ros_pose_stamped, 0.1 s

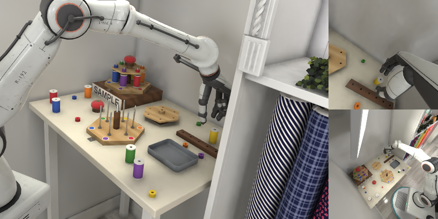R 651 -433 108, 0 0 -100, 91 -42 0, 52, tips 21 30 176, 34 103 178, 9 103 178, -14 57 94, -31 55 85. Camera -412 -619 587, 86 30 -41, 37 -92 12
pose: {position: {x: 0.6512, y: -0.4332, z: 0.1080}, orientation: {x: -0.843, y: -0.537, z: 0.001, w: 0.001}}
gripper: {position: 0.0522}
thumb: {thumb_x: 0.0210, thumb_y: 0.0296, thumb_z: 0.1762}
index: {index_x: 0.0338, index_y: 0.1029, index_z: 0.1779}
middle: {middle_x: 0.0090, middle_y: 0.1034, middle_z: 0.1779}
ring: {ring_x: -0.0142, ring_y: 0.0570, ring_z: 0.0938}
little: {little_x: -0.0307, little_y: 0.0553, little_z: 0.0850}

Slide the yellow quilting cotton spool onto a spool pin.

pose: {position: {x: 0.6601, y: -0.4479, z: 0.1029}, orientation: {x: -0.844, y: -0.536, z: 0.000, w: -0.004}}
gripper: {position: 0.0523}
thumb: {thumb_x: 0.0208, thumb_y: 0.0298, thumb_z: 0.1762}
index: {index_x: 0.0337, index_y: 0.1035, index_z: 0.1778}
middle: {middle_x: 0.0089, middle_y: 0.1036, middle_z: 0.1780}
ring: {ring_x: -0.0143, ring_y: 0.0569, ring_z: 0.0940}
little: {little_x: -0.0298, little_y: 0.0553, little_z: 0.0850}
